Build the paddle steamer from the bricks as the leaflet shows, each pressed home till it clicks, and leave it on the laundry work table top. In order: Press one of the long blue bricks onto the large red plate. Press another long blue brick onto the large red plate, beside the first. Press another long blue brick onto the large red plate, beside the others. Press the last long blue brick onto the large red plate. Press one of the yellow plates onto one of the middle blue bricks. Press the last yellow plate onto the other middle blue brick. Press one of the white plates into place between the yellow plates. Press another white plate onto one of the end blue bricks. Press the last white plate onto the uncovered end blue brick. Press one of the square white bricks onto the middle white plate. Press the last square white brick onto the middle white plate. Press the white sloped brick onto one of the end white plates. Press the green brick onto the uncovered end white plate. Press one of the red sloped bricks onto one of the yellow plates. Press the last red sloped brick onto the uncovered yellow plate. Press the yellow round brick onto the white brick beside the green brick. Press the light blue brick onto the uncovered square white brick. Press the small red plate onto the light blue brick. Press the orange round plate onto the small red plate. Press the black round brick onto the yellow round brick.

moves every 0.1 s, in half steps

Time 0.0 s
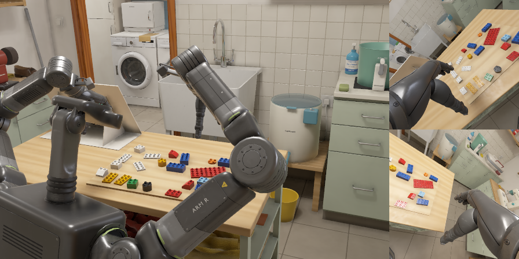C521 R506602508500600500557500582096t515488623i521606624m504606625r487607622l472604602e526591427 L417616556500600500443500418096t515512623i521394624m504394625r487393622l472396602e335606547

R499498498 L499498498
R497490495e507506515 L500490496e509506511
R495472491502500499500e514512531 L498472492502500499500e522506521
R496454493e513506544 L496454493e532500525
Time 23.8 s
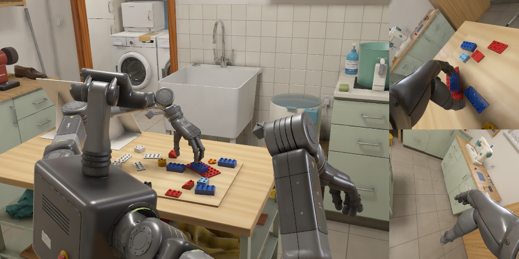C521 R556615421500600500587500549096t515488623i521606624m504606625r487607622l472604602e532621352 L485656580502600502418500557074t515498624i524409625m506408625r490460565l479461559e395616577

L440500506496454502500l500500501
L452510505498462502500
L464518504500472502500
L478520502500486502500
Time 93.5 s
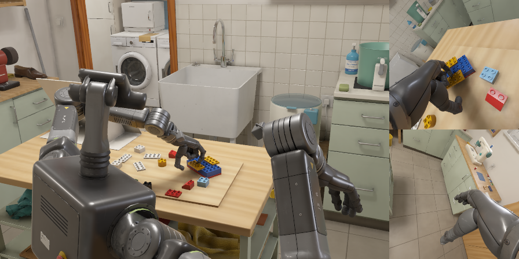C521 R556615420500600501587500549096t515488623i521606624m504606625r487607622l472604602e532621352 L490663573505600503418505443037t515490614i515418615m506457574r490459566l479461559e391604574

L496518500
L496506500i501497503
L498500500
L498492500t501497496i500500498
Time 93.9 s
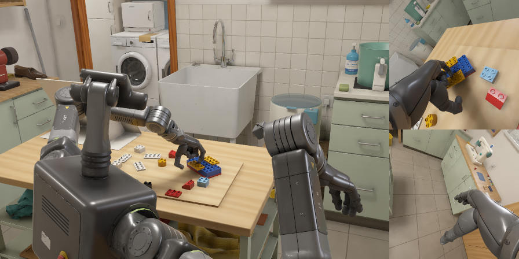C521 R556615420500600500587500549096t515488623i521606624m504606625r487607622l472604602e532622353 L490662572502600501418502442038t515490614i516416617m506457574r490459566l479461559e392603574

L498482500t502492493i501507491
L496470500t502489494i501511491
L477462506500504500500t499500500i499499500
L451464517500506500500t500497498i500501498m500500499r500500499l500500499
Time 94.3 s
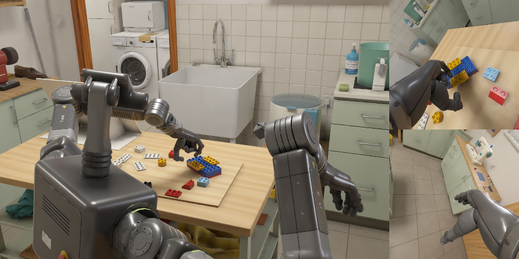C521 R557615420500600500587500549096t515488623i521606624m504606625r487607622l472604602e532621353 L487656574501600501417501444028t516482609i516422611m506457574r490459565l479461559e389602574

L422478528498508500500t500497499m500500501r500500501l501500500
L403490536498512500500t501498498
L393498539500514500500t501498499i500503499m500500501l500500501
L395500537500514502500t500501500i500502500m500500499r500501500
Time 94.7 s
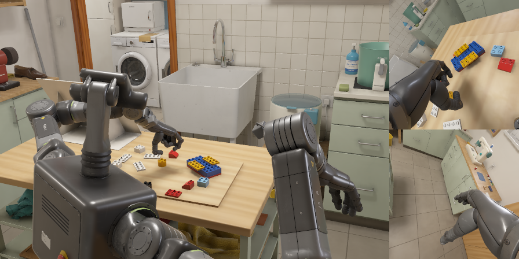C521 R556615421500600500587500549096t515488623i521606624m504606625r487607622l472604602e532621353 L469654580501600500413501450023t517479606i517426607m506457575r490459566l479461560e369613570

L395502537500514502500t500498499i500504499m500500497r500500498l500500498
L399504536500514502500t500501500i500501500m500499500r499500500l500501500
L411516533500512502500t500499500i500502500m500500501l501500500
L426528528500510500500i500500501r500500501l500500501
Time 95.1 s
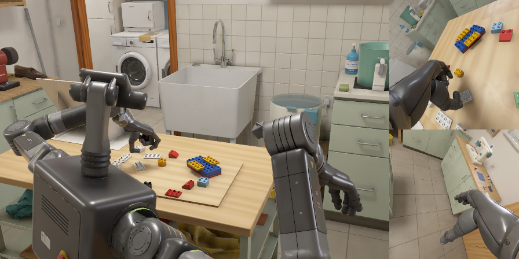C521 R556615421500600500587500549096t515488623i521606624m504606625r487607622l472604602e532621353 L446656588501600500409501460021t516478606i517429607m506456574r490460566l479461559e352627561

L452538519500508500500e471544471
L475540511500506502500e484530484
L490532505
L498520502
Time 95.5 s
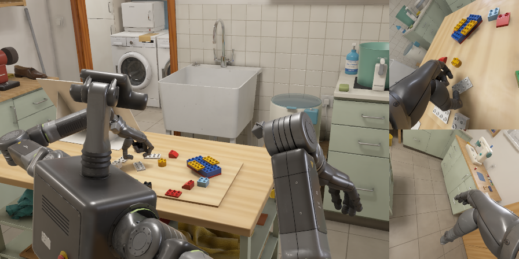C521 R556615421500600500587500549096t515488623i521606624m504606625r487607622l472604602e532622353 L441663590500600500407500463020t516478606i517428608m506457574r490460566l478461560e348634556

L500510500
hold
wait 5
L502500500
L504500500
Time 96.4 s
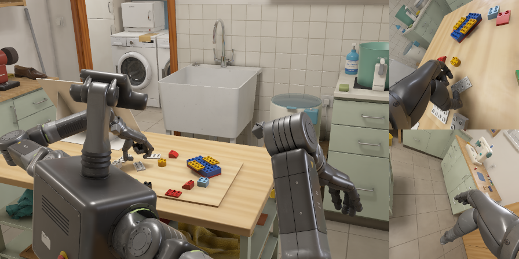C521 R556615421500600500587500549096t515488623i521606624m504606625r487607622l472604602e532622353 L441664590500600500407500463020t516478606i517428608m506457574r490460566l479461560e347634556

hold
hold
hold
L500516498
L500530498
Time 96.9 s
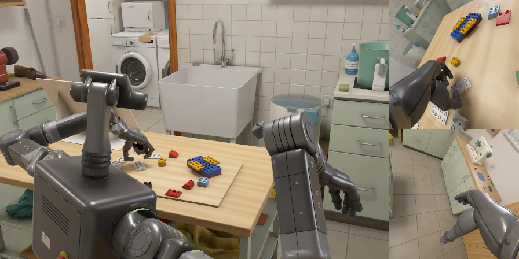C521 R556615421500600500587500549096t515488623i521606624m504606625r487607622l472604602e532622353 L442666590500600500407500463020t516478606i517428608m506457574r490460566l479461560e347634556

L498532498
L500524500
L500516500
Lt500498500i500503500
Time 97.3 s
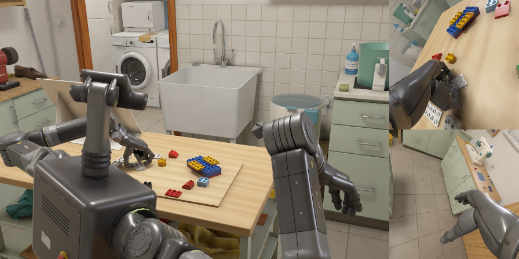C521 R556615421500600500587500549096t515488623i521606624m504606625r487607622l472604602e532622353 L441671590500600500407500463020t516478606i517428608m506457574r490460566l479461560e347634555

Lt501495500i501505500
Li501505500
Li501505500
Lt500501499i500501499
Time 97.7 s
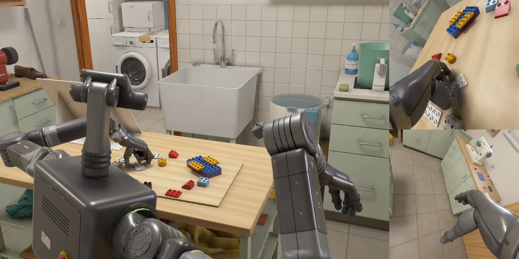C521 R556615421500600500587500549096t515488623i521606624m504606625r487607622l472604602e532622353 L441671590500600500407500463015t517475607i518433608m506457574r490460566l479461560e347635555

Lt500499499i500504498m500500498r500500498l500500499
Lt500495498i500505497m500500497r500500497l501500497
Li501505498m500500497r500500497
Lt500494498i501507498m500500497r500500497l501499497
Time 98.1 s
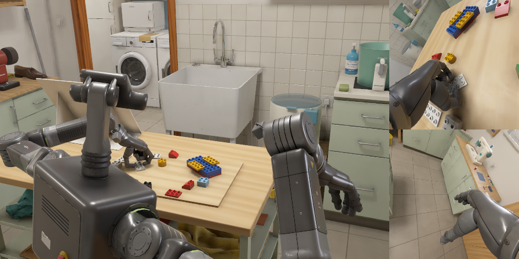C521 R556615421500600500587500549096t515488623i521606624m504606625r487607622l472604602e532622353 L441671590500600500407500463015t517475606i517433607m506457572r490460563l479461557e347635555

Lm500500497r500500497
Lm500500497r500500497l500500498
Lm500500497r500500497l500500498
hold
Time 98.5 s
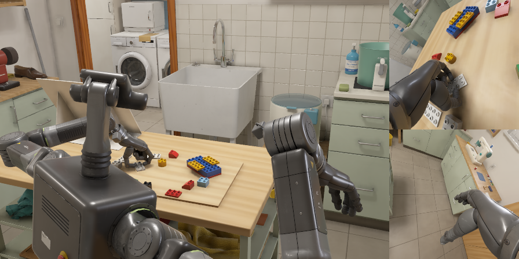C521 R556615421500600500587500549096t515488623i521606624m504606625r487607622l472604602e532622353 L441671590500600500407500463015t517475607i517433608m506456568r490460560l479460554e347635555

L500496500m500500497r500499497l500499498
L500480500
L504458500m500500497l500499498
L518436498500498500500m500499498r499499499
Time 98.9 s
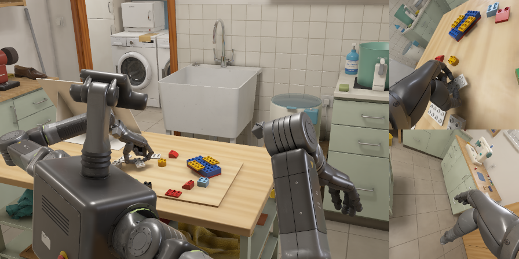C521 R556615421500600500587500549096t515488623i521606624m504606625r487607622l472604602e532622353 L442666590500600500407500463015t517475607i517433608m506456564r490459557l478459552e347634556

L536428494498496500500
L573444489498492500500
L609470485500488500500r500499499l500499499e578418552
L625490483500488500500e596410553
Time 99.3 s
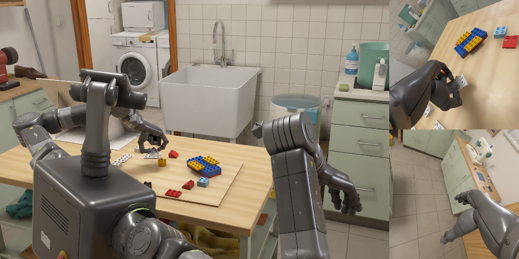C521 R556615421500600500587500549096t515488623i521606624m504606625r487607622l472604602e532621353 L460656587500600499410500457015t517475607i517433608m506455563r490458556l478458551e358621565

L627496481500486500500e609412545
L627500481500486500500e618422536
L627498481502486498500e623432526
L613502483502488498500e614448515
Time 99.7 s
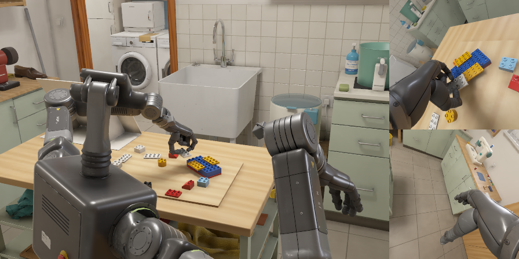C521 R556615421500600500587500549096t515488623i521606624m504606625r487607622l472604602e532621353 L486656584499600499415499448015t517475607i517433608m506455563r490458556l478458551e383604573

L599504484500490498500
L573516489500492498500
L552522493
L526524497500498498500
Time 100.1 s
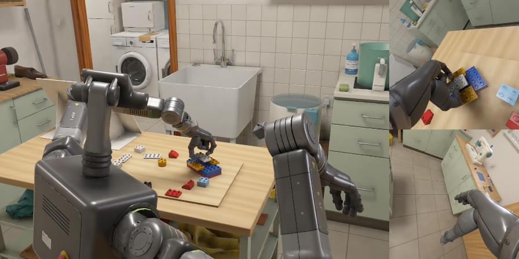C521 R557615421500600500587500549096t515488623i521606624m504606625r487607622l472604602e532622353 L501660581500600499417499444015t517475607i517433608m506455563r490458556l478458551e401600574

L508518499
L498510500
hold
hold
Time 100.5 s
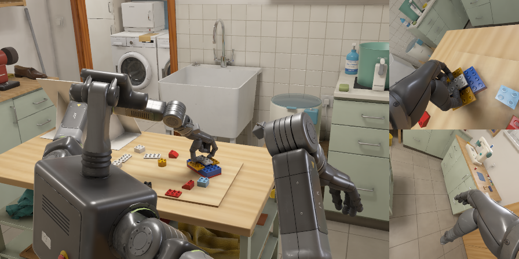C521 R556615421500600500587500549096t515488623i521606624m504606625r487607622l472604602e532622353 L502662581500600499417499444015t517475607i517433608m506455563r490458556l478458551e403601574

L498498500502498500500
hold
L498496500500500500500
hold
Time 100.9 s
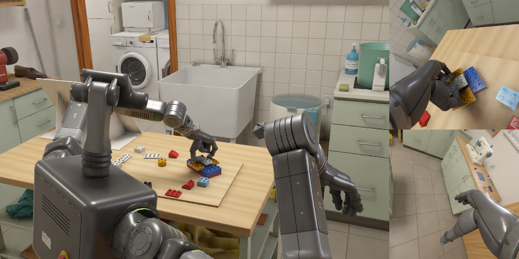C521 R557615421500600500587500549096t515488623i521606624m504606625r487607622l472604602e532622353 L502662581500600499417499444015t517475607i517433608m506455563r490458556l478458551e403601574

hold
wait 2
L496498498
hold
L496496500
